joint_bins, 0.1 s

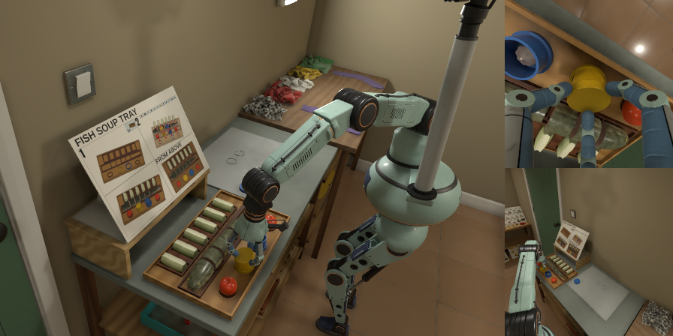R joints -60 68 50 -10 57 -24, 333 591 66, 5 1 -100, 2 100 1, 45, tips 0 -32 146, 28 16 146, -24 12 145. Torso joints 291. Base. Camera 95 1321 885, 27 -78 -56, -91 -40 11

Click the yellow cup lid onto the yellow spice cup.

128 128 127 128 129 128 53 128 128 128 128 128 128 128 128 128 128 128 128 128
